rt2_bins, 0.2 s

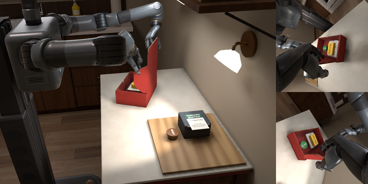R 480 66 231, 38 -8 -92, 9 100 -4, 41, tips 17 19 123, 26 77 125, 6 76 124, -13 41 66. L 630 334 230, 32 -29 -90, 86 49 15, 41, tips 17 -18 124, 26 -76 125, 6 -75 125, -13 -40 67. Base. Camera 312 -1103 770, 12 86 -49, 99 -16 -3

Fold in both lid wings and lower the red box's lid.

0 127 128 119 128 128 128 164 128 130 128 128 125 128 128 125 128 128 128 128 128 128 120 125 131 127 167 128 127 128 128 131 128 128 131 128 128 127 128 128 128 128
